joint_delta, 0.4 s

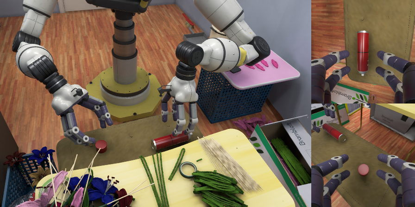R joints 43 11 -46 91 -124 68 -116, 751 138 442, 18 70 -69, 97 -26 0, 91, tips 29 -59 235, 29 59 234, -29 59 234, -29 -58 234. L joints 24 54 -26 126 -129 97 -102, 601 459 439, 25 0 -97, -80 -57 -21, 87, tips 29 56 234, 29 -56 235, -29 -56 235, -29 56 235. Torso joints 308. Camera 1397 507 1292, -72 -14 -68, -25 97 7

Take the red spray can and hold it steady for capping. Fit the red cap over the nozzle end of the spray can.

R486477491447488464467473t500513499i500485499m500485499r500515499 L481481482460462461479485t500491500i500508500m500508500r500492500
